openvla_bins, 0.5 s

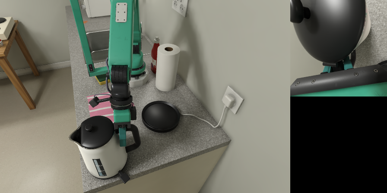R -74 144 586, -1 94 34, -16 -34 93, 24. Camera 660, 0 -72 -69

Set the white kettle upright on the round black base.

131 103 109 126 121 125 0
